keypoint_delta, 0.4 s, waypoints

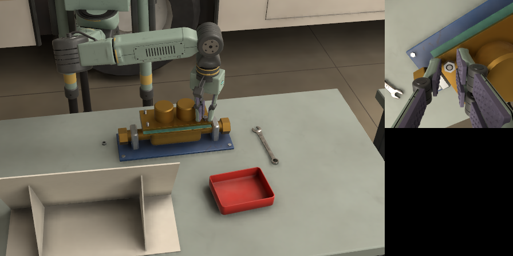R 67 1006 1248, 0 100 0, -94 0 35, 18. Base. Camera 1130, 2 65 76, 100 -3 0

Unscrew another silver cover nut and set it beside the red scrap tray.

R500500500480500491519499510 B500500500
